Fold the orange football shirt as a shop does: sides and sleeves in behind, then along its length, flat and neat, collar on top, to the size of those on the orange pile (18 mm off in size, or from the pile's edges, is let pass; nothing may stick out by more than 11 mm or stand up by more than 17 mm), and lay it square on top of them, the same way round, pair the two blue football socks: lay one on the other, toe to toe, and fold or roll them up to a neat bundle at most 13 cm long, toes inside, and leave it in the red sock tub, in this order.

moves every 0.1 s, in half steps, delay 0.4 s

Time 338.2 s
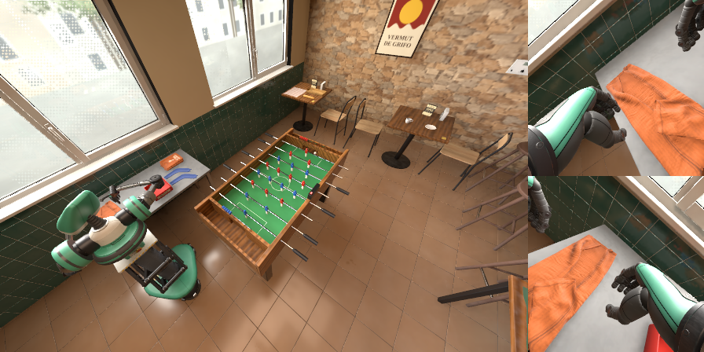C548 R147822472494599491411499545034t514523624i521571625m504571625r488572622l473574609e252780493 L114822427507599508569501428034t515478624i521428626m504429625r487428621l472426609e144821335

B519497508
hold
hold
hold
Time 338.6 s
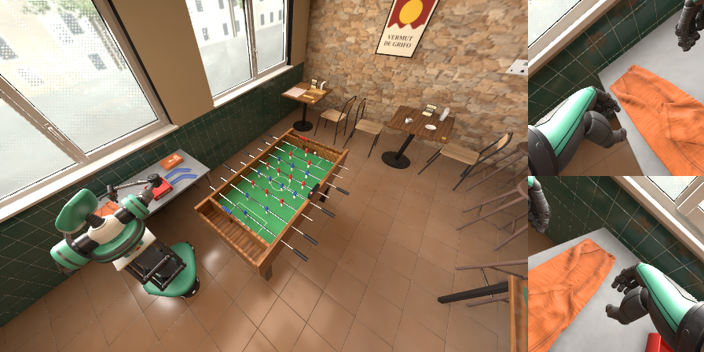C548 R138822476495599491410499543034t514523624i521571625m504571625r488572622l473574609e242780501 L106822431507599509571501429034t515478624i521428626m504429625r487428621l472426609e138821340

hold
hold
hold
hold
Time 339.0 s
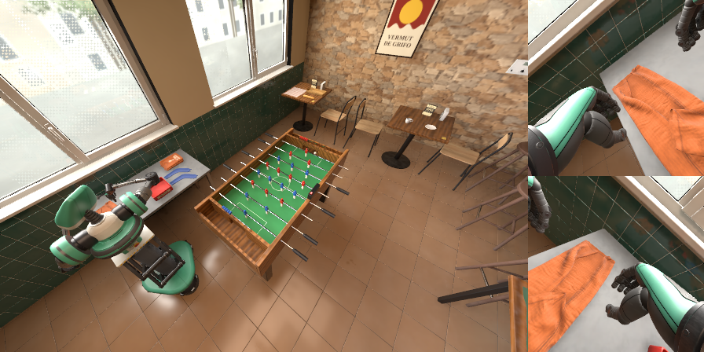C548 R135822477495599491409499542034t514523624i521571625m504571625r488572622l473574609e240780502 L103822431507599509571501430034t515478624i521428626m504429625r487428621l472426609e137821341

hold
hold
hold
R484496507 L487496511
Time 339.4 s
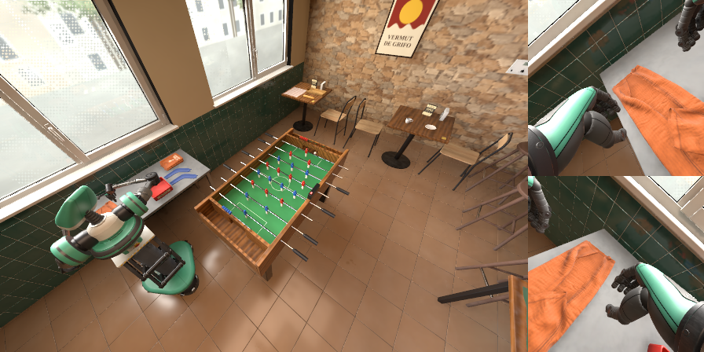C548 R135822477495599491409499542034t514523624i521571625m504571625r488572622l473574609e240780502 L103822432507599508571501430034t515478624i521428626m504429625r487428621l472426609e137821341

R467490512500498500500 L475490521
R451484516 L462484530
R441482519500496502500 L456482538
R433478525498496502500 L450480546502498500500
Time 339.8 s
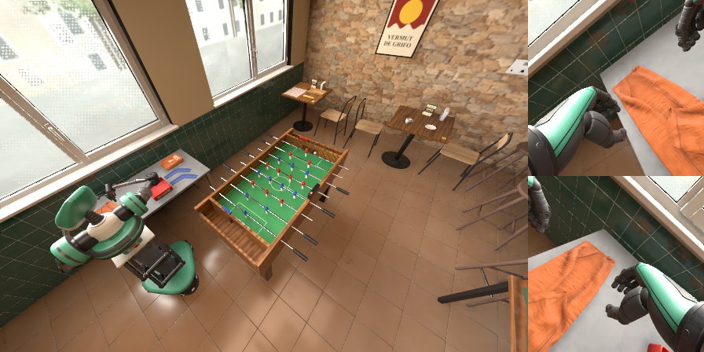C548 R135822477495599491409499542034t514523624i521571625m504571625r488572622l473574609e239780502 L103822432507599509571501430034t515478624i521428626m504429625r487428621l472426609e136821342

R426476528498496502500 L443476549
R422476530500496502500 L439474551
R420476528e433480477 L437474551
R420476528500496502500 L439476551
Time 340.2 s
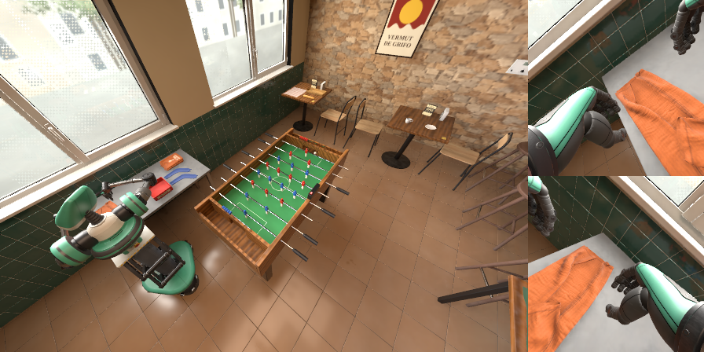C548 R124819481495599491408499540034t514523624i521571625m504571625r488572622l473574609e229780500 L095818439507599508571501430034t515478624i521428626m504429625r487428621l472426609e132816350

R424476528 L441476549504498500500
R431478527500496502500 L448478545e484446541
R439480523 L452480542e480440531
R449482517 L460482534e485448527
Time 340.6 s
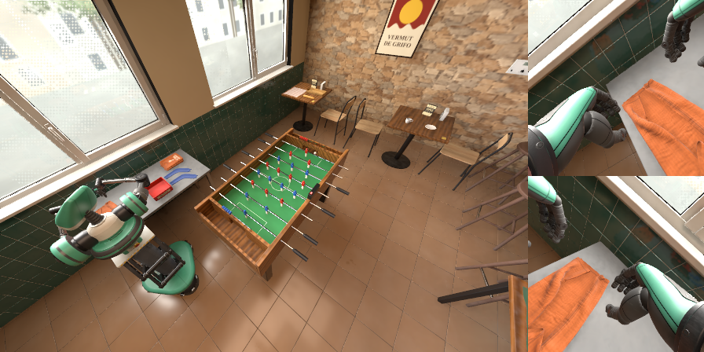C548 R107814487495599490407499537034t514523624i521571625m504571625r488572622l473574609e214777495 L082813450507599508572501430034t515478624i521428626m504429625r487428621l472426609e127806362

R459488514502498502500 L469486524
R478492509 L483492513
hold
hold
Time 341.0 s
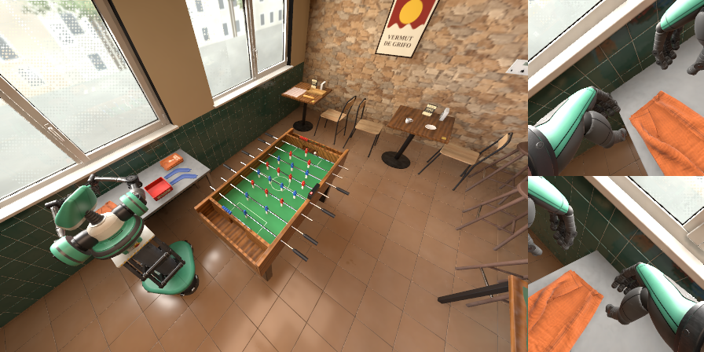C548 R092809492495599489406499535034t514523624i521571625m504571625r488572622l473574609e201773486 L071809459508599509572501431034t515478624i521428626m504429625r487428621l472426609e124794370

hold
R500502500 L500500500
R500510500e498516500 L498508500
R500524500e496540500 L498522500e502528506
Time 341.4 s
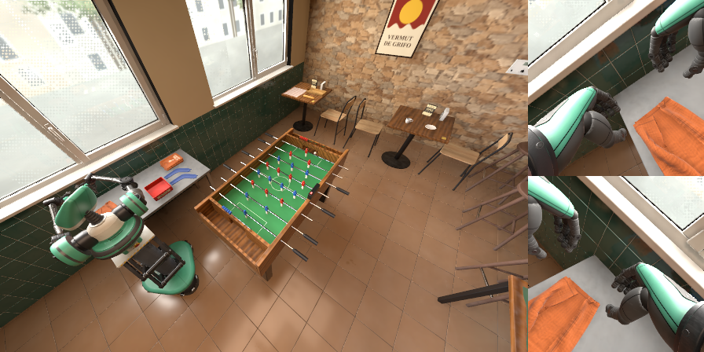C548 R088808494494599489406498534034t514523624i521571625m504571625r488572622l473574609e198772483 L068807462507599510572501431034t515478624i521428626m504429625r487428621l472426609e124792372

R498538500498500500500e494562504 L500538500e500550508
R498550500498500498500e494572506 L500550502e496562508
R498556502e494578508 L498556502498500498500e496566506
R500552500e495576510 L498552500e494564506
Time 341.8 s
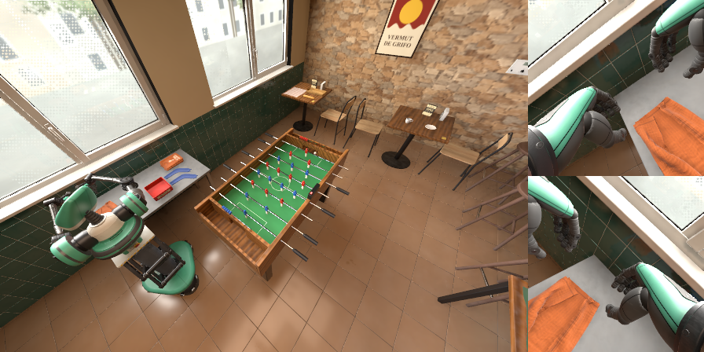C548 R088810494494599490406498534034t514523624i521571625m504571625r488572622l473574609e198776483 L068809462507599510572502431034t515478624i521428626m504429625r487428621l472426609e124794372

R502544500e495568512 L500544500e492562506
R500540500e495564512 L502538500e492560504
R500540500e493564512 L502538500e490560505
R500542500e493566512 L500542500e490562505
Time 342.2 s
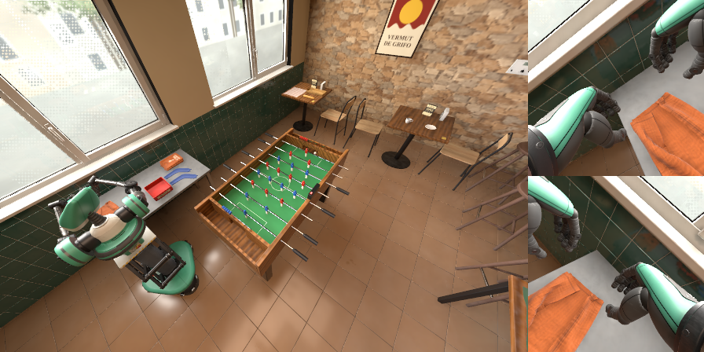C548 R088821494495599489406499534034t514523624i521571625m504571625r488572622l473574609e196792485 L068820462508599509572501431034t515478624i521428626m504429625r487428621l472426609e123808374

R500544500e493568512 L500544500e490562505
R500542500e493566510 L500542500e490562505
R502538498e492564510 L500538500e490560505
R502536498e492564510 L502536500e490558507
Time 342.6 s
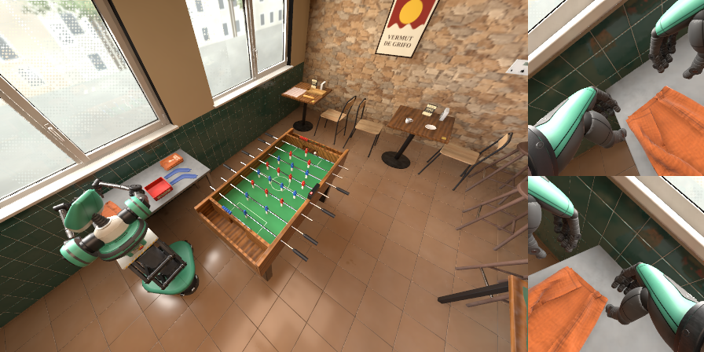C548 R088831494495599489406499534034t514523624i521571625m504571625r488572622l473574609e195806488 L068830462508599509572501431034t515478624i521428626m504429625r487428621l472426609e121821375

R500536500e490564509 L502534500e490558507
R500536500e488566507 L502536500e490560507
R500530498e488566507 L502532498500500500500e488560509
R502520498e484562507 L500518498500500502500e485554513
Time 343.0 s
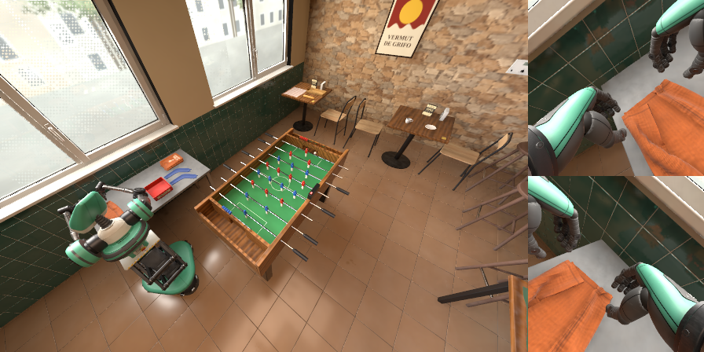C548 R088840494495599489406499534034t514523624i521571625m504571625r488572622l473574609e194821490 L068839462508599509572501431034t515478624i521428626m504429625r487428621l472426609e119834376

R502504498502500500500e486542501 L502502498e489534511
R502494498e492516498 L502494500
L502490500502500500500
hold
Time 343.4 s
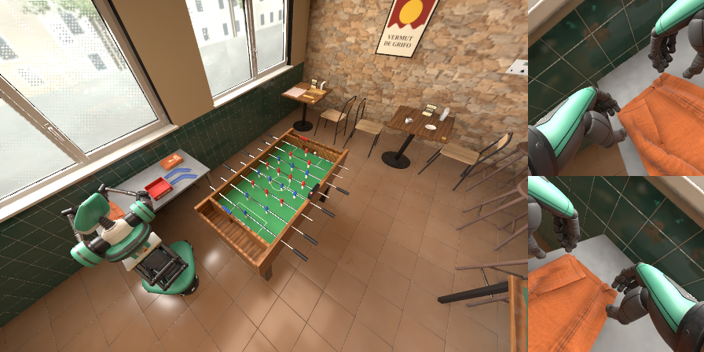C548 R088847494495599489406499534034t514523624i521571625m504571625r488572622l473574609e191835492 L068847462508599510572501431034t515478624i521428626m504429625r487428621l472426609e116847378

L500508498500500500500
hold
R500506500 L500506500
Re506496494 Le506494496
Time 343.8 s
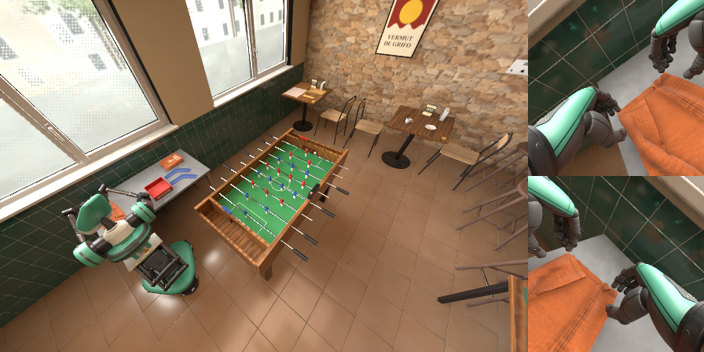C548 R088846494494599490406498534034t514523624i521571625m504571625r488572622l473574609e190836491 L068845462507599510572502431034t515478624i521428626m504429625r487428621l472426609e116848379

R500504500e510486491 L500504500e512484493
Re513474489 Le517474489
Re515472485 L502506498e519472487
R502504500e515468483 Le521466485
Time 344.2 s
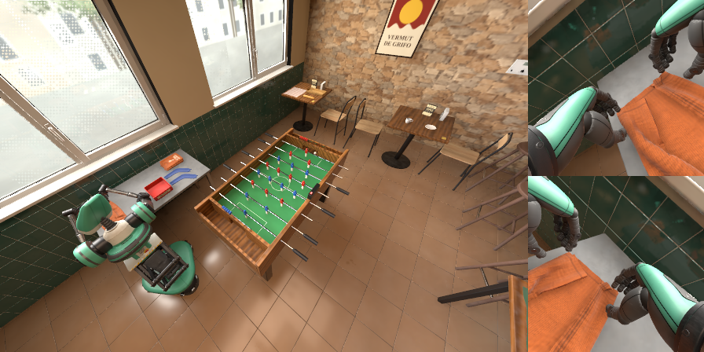C548 R088847494495599489406499534034t514523624i521571625m504571625r488572622l473574609e190836491 L068846462507599510572502431034t515478624i521428626m504429625r487428621l472426609e116848378

Re515466483 L502504500e521464487
R500502500e513466485 L502502498e519466489
R500502500e511472487 Le516470491
R500500500e509478488 L500500500e512474493
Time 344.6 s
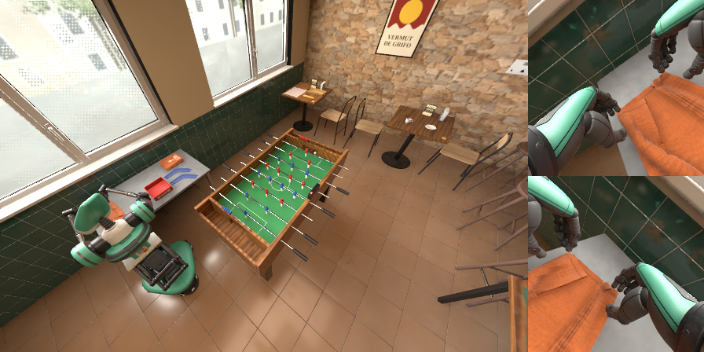C548 R088847494494599489406498534034t514523624i521571625m504571625r488572622l473574609e193830488 L068846462507599510572502431034t515478624i521428626m504429625r487428621l472426609e120842376

R500498500500500502500e506484492 L500498500e508482496
R500500500
L500500500
hold
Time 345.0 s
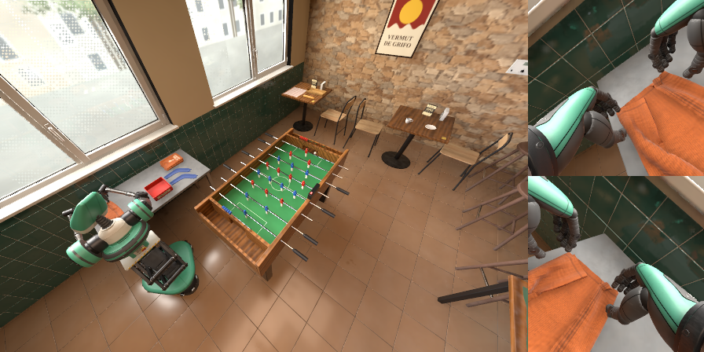C548 R088847494495599489406498534034t514523624i521571625m504571625r488572622l473574609e195823485 L068846462507599510572502431034t515478624i521428626m504429625r487428621l472426609e123835374

R500496500
hold
hold
Re503486512
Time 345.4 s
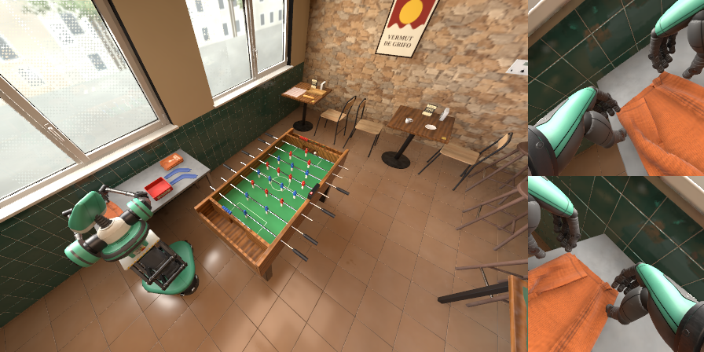C548 R088847494494599489406498534034t514523624i521571625m504571625r488572622l473574609e196823485 L068846462507599510572502431034t515478624i521428626m504429625r487428621l472426609e124834374

Re509470524
Re511462529
Re511462527
Re509460524
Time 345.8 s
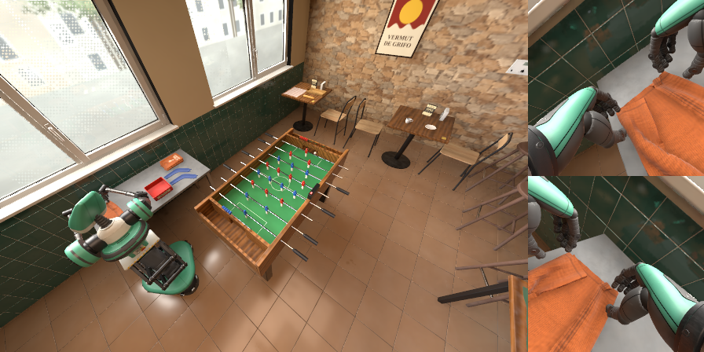C548 R088847494494599489406498534034t514523624i521571625m504571625r488572622l473574609e196823485 L068846462507599510572502431034t515478624i521428626m504429625r487428621l472426609e124834374

Re507458522
R500496500e505458518
Re503472510
hold
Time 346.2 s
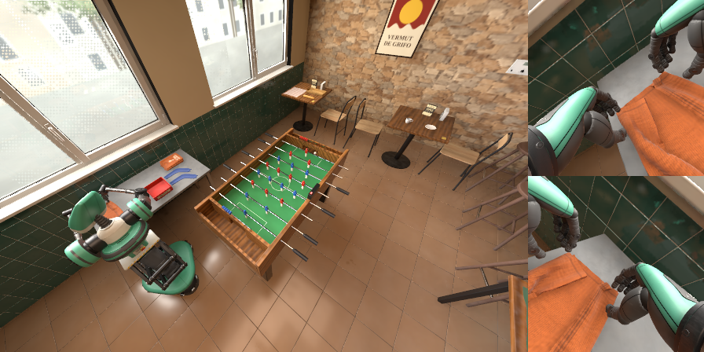C548 R088847494494599489406498534034t514523624i521571625m504571625r488572622l473574609e198813491 L068846462507599510572502431034t515478624i521428626m504429625r487428621l472426609e124834374

hold
hold
hold
hold
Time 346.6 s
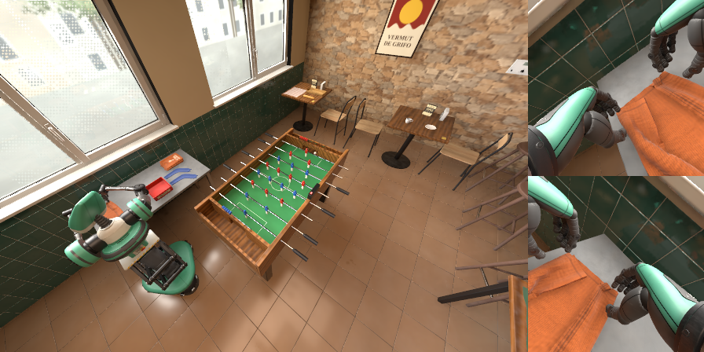C548 R088847494494599489406498534034t514523624i521571625m504571625r488572622l473574609e199807494 L068846462507599510572502431034t515478624i521428626m504429625r487428621l472426609e124834374

Le483490485
Le466478468
Le460468462
L502500500e464462464
Le466458466
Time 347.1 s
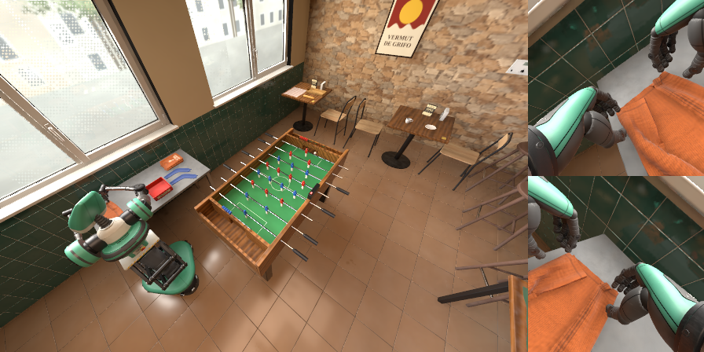C548 R088847494494599489406498534034t514523624i521571625m504571625r488572622l473574609e199808494 L068846462507599510572502431034t515478624i521428626m504429625r487428621l472426609e123833372

L502500498500500498500e468456468
Le469454472
L500500500e473452477
Le477450479
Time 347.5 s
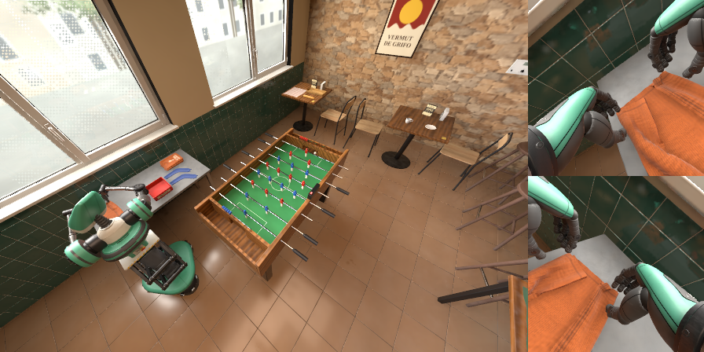C548 R088847494494599489406498534034t514523624i521571625m504571625r488572622l473574609e199807494 L068846462506599510572502431034t515478624i521428626m504429625r487428621l472426609e115825365

L502498500e479448483
L502498498e485456487
Le492476494
hold
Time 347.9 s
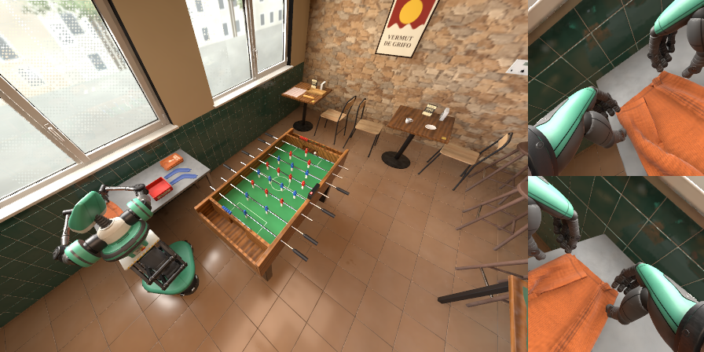C548 R088847494494599489406498534034t514523624i521571625m504571625r488572622l473574609e199808494 L068846462507599510572502431034t515478624i521428626m504429625r487428621l472426609e110818361

hold
hold
hold
R494504504 L496504506
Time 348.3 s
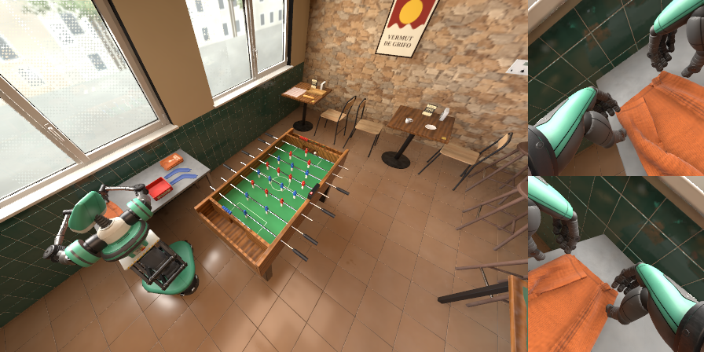C548 R088847494494599489406498534034t514523624i521571625m504571625r488572622l473574609e199808494 L068846462507599510572502431034t515478624i521428626m504429625r487428621l472426609e107809358

R488510507 L490510509
R483516511 L485518513
R483520511 L485522513
R486524507 L490526509
R492526506 L494526506
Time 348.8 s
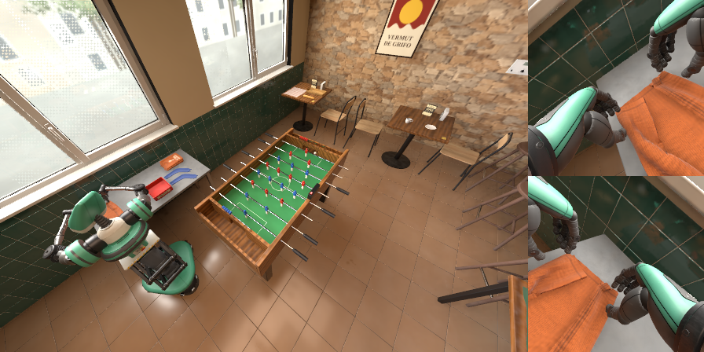C548 R087848494494599489406498534034t514523624i521571625m504571625r488572622l473574609e198808493 L067847462507599510572502431034t515478624i521428626m504429625r487428621l472426609e108809359

R496524502 L498524502
R498522502 L498518500
R500512500 L500510500
L500504500500500498500
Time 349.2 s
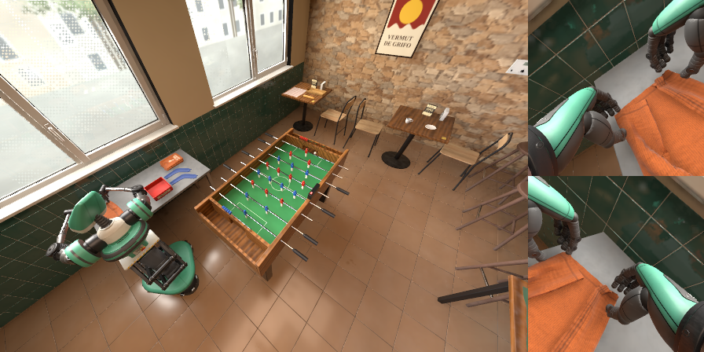C548 R084852496494599489406498534034t514523624i521571625m504571625r488572622l473574609e195809490 L065852465507599510572502431034t515478624i521428626m504429625r487428621l472426609e109811362

hold
hold
R502502500 L504502500
R504504498 L506504498
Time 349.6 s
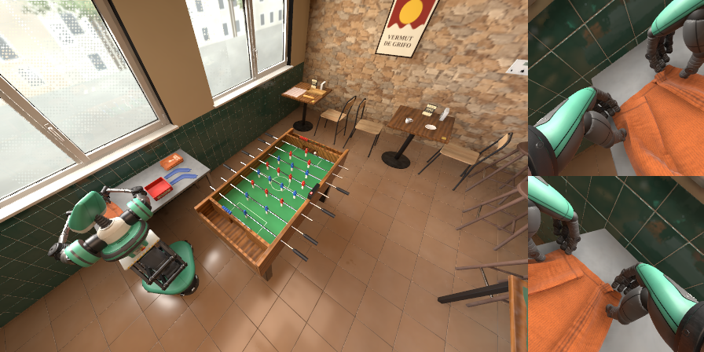C548 R083856496494599489406498534034t514523624i521571625m504571625r488572622l473574609e195810489 L064855465507599510572502431034t515478624i521428626m504429625r487428621l472426609e109812363

R506506496 L508506498502500502500
R506506496 L506506498
L504504498
hold
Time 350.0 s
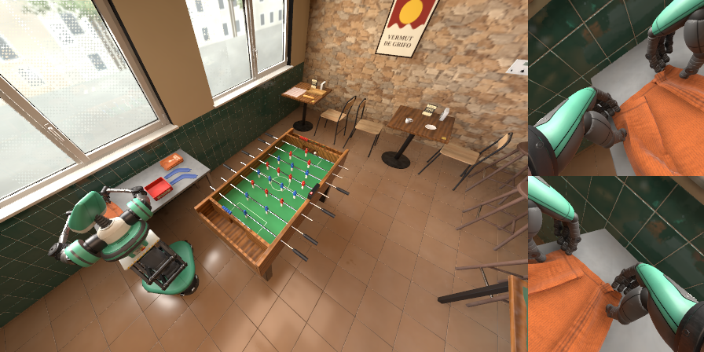C548 R084856496494599489406498534034t514523624i521571625m504571625r488572622l473574609e195811489 L065856465508599510572501431034t515478624i521428626m504429625r487428621l472426609e109813363

hold
Li500501499m500499500
R500502500
R500504500 L500506500i500501500
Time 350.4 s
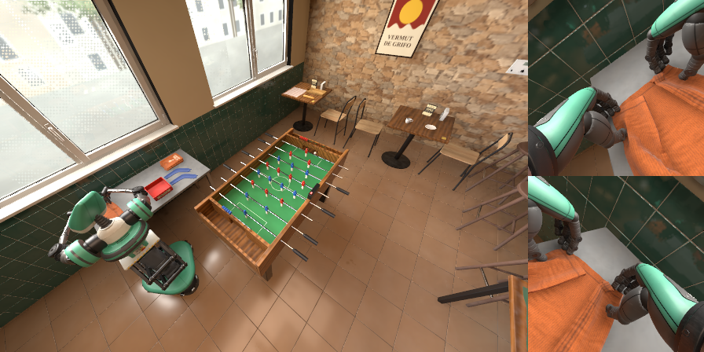C548 R085857496494599489406498534034t514523624i521571625m504571625r488572622l473574609e196811490 L066856465506599511572503431034t515478624i521428626m504429625r487428621l472426609e109813362

R500506500 Lt501500500
R500506498 Lm500499501
R498506498
R498506500t501499501 L502506500t501501501
R500506500 L502508500
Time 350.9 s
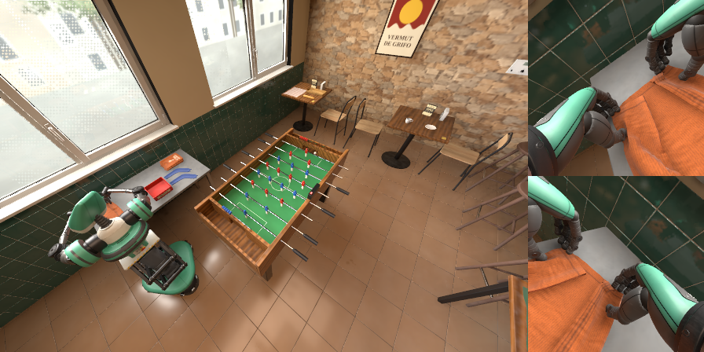C548 R085858496494599489406498534034t514523624i521571625m504571625r488572622l473574609e196812490 L066856465506599511572503431034t515478624i521429625m504429625r487428621l472426609e109813362

R500506500 L500508500
Lt500501500
hold
hold
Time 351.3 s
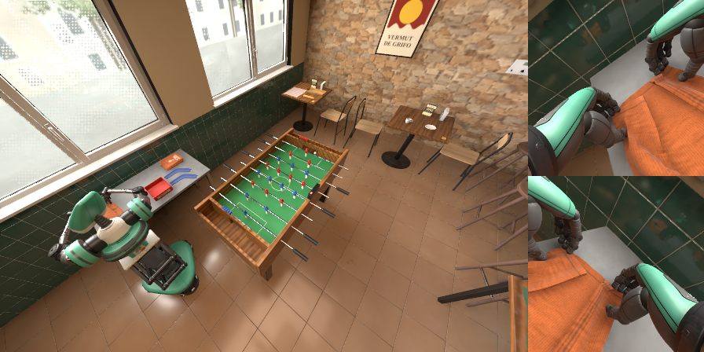C548 R085859496494599489406498534034t514522624i521571625m504571625r488572622l473574609e195812489 L066856465506599511572503431034t515478624i521429625m504428625r487428621l472426609e109813362

Rt501505500i500495500m500496500r500495500l500495500 Lt500495500i500505500m500505500r500505500l500505500
hold
Rt500505500m500496500r500495500l500495500 Lt500495500i500505500m500505500r500505500l500505500
Rt500505500i500495500m500496500r500495500l500495500 Lt500495500i500505500m500505500r500505500l500505500
Rt500505500i500495500m500496500r500495500l500495500 Lt500495500i500505500m500504500r500505500l500505500
R500508502t500505500i500495500m500496500r500495500l500495500 Lt500495500i500506500m500504500r500505500l500505500
Rt500505500i500495500m500496500r500495500l500495500 Lt499495500i500506500m500504501r500505500l500505500
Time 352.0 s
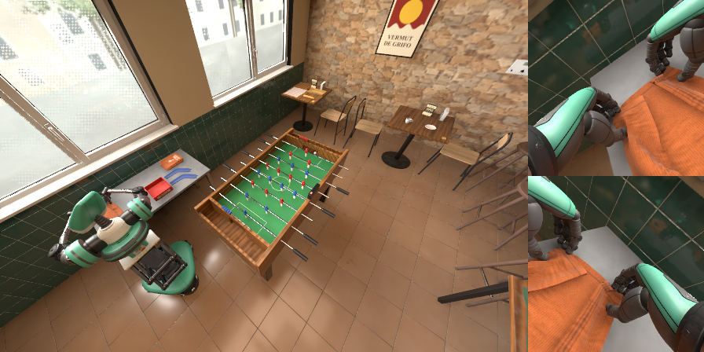C548 R085859495494599489406498534027t515526624i521567625m504568625r488567622l473570609e195812489 L066856465506599511572503431027t515474625i521432625m504433625r487432621l472430609e109813362

Rt499505500i500495500m500496501r500495500l500495500 Lt499495500i500506500m500504501r500505500l500505500
Rt499505500i500495500m500496501r500495500l500495500 Lt499494500i500506500m500504501r500505500l500505500
Rt499506500i500494500m500495500r500495500l500495500 Lt500494500i500507500m500505500r500505500l500505500
Rt499507500i500494500m500494500r500495500l500495500 Lt500493499i500507499m500506499r500505500l500505500
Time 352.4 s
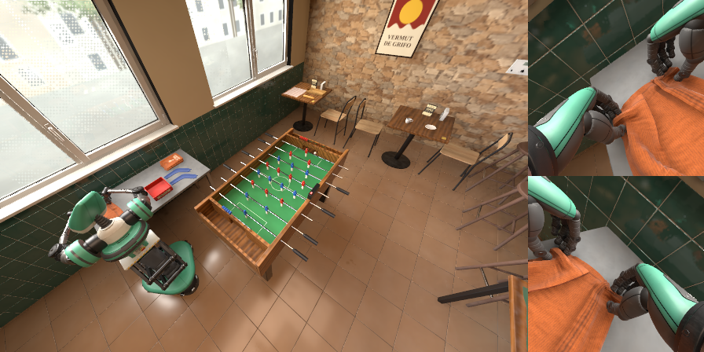C548 R085859495494599489406498534018t516530625i521562625m504563625r488562622l472564609e196812489 L066856465506599511572503431017t516470625i521438626m504438625r487438622l472436609e109813362

Rt500508499i500493499m500494499r500495500l500495500 Lt500492499i500508499m500506500r500505500l500505500
Rt500503499i500492499m500494500r500495500l500495500 Lt500496499i500509498m500506500r500505500l500505500
Ri500492498m500493499r500495500l500495500 Li499504499m500506500r500505500l501505500
Ri500492498m500493499r500495500l500495500 Lm500504499r501505500l501505500
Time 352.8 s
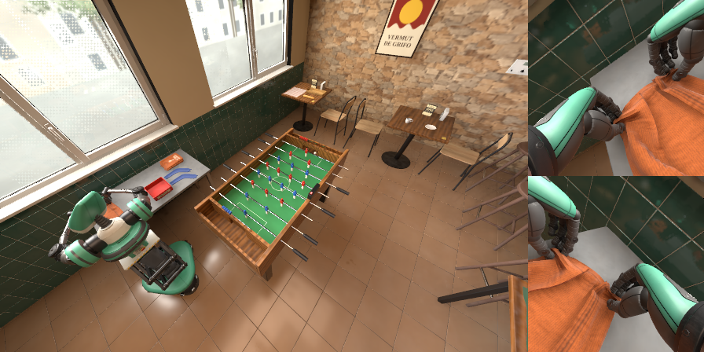C548 R085858495494599489406498534010t515533625i521557626m504559626r488556622l472558609e196812490 L066856465506599511572503431008t515466625i521443627m504442626r487444622l472442609e109813362

Ri499497499m500493499 L500508498t501480494i499511496m500504497
R500508500t500512497i499495498m500497498 Lt504465485i498519492m501508495
Rt502529489i498486494m501493496 Lt506454475i497526487m501511493r500501500
Rt504542480i498478490m501490494 L498508500
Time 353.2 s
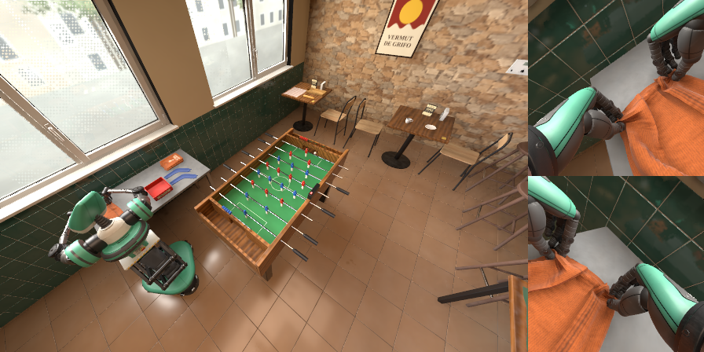C548 R085858496493599489406498534006t516532626i522552626m504554626r488550622l472552609e195812490 L066856465506599511572503431004t515466626i521447626m504447626r487450622l472448609e109813362

Rt505545475i497476487m501488493 Li494525488
Rt505544476 Li495526487m500512494
R500508502i497474487 Li496527487
R500508502 Lt505457475
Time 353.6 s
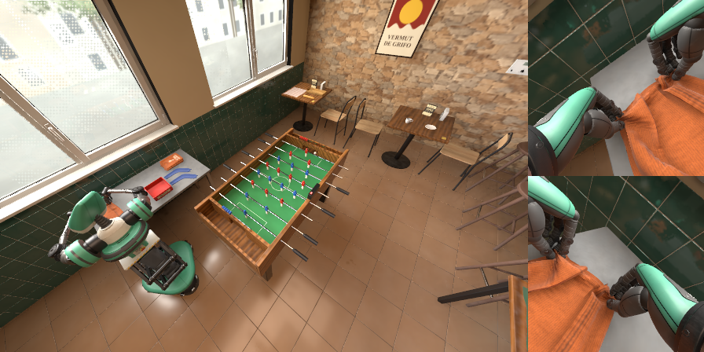C548 R084858495494599489406498534002t516534625i522552626m504552626r488547622l472549609e195812489 L066856465506599511572503431000t516462625i524447626m504447625r488453622l473451609e109813361

R500510502t505543476 Lt505457475i496528486m503509495
hold
L498510500
Lm500510495
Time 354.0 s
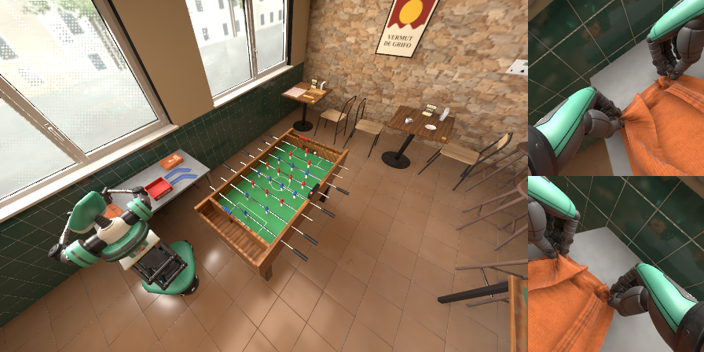C548 R085858495494599489406498534001t516536625i522553626m501551625r488547622l472549609e196812489 L066856465507599511572503431000t516461625i522446627m502451624r488453622l473451609e109813361

R500508502
hold
R500510502
L498508500
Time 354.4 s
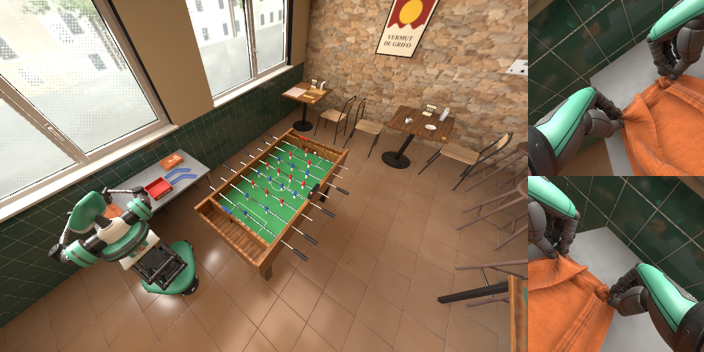C548 R085858495493599489406497534000t516536625i522552626m501550625r488547622l472549609e195812489 L066856465507599511572503431000t517461625i522446627m507450625r488453622l473451609e109813361

hold
hold
R500508502
hold
hold
R500510502
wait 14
R500502502 L498502502498500500500
R500492502500502498500 L500494502
R502482500 L500484500498500500500
R502472498 L500474498
R504466498 L504466496498500500500
R506462496 L506464496
